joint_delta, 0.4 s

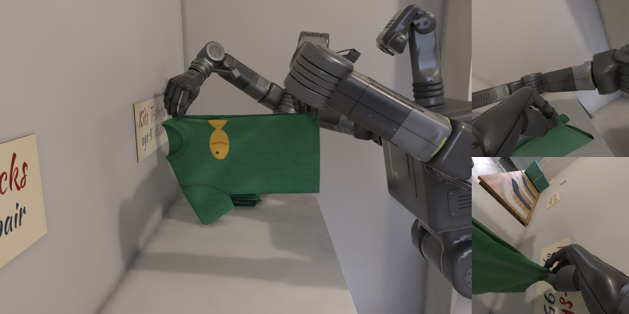R joints 108 40 -60 59 105 -80 -56, 656 -253 321, 38 9 -92, 27 94 20, 0, tips 19 44 124, 26 59 126, 4 47 126, -12 47 122, -28 49 109. L joints 128 1 -76 96 114 -52 9, 280 -225 322, -1 -18 -98, 7 98 -18, 0, tips 15 -39 125, 23 -52 126, 7 -52 126, -12 -48 122, -28 -49 109. Torso joints 183. Base. Camera 486 998 459, 1 -98 -21, -100 0 -3

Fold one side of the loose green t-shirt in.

R486467482542465528541500t502537478i494479491m501489493r500500500l500501500 L474592489610479527518500t506459477i496524488m498512494r500500500l500500500
